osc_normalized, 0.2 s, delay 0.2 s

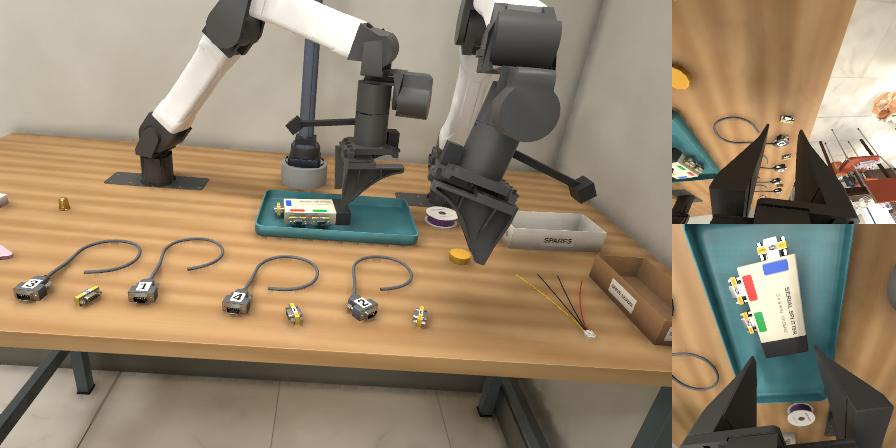R 189 77 60, 1 2 -100, -99 -14 -1, 75. L 461 247 100, 11 -27 -96, 98 -13 15, 38. Camera 988 41 375, -90 4 -43, 0 100 8

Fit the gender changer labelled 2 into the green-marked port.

[0.042, -0.135, 0.126, 0.002, -0.002, -0.004, -1.00, 0.000, 0.000, 0.000, 0.000, 0.000, 0.000, -0.01]
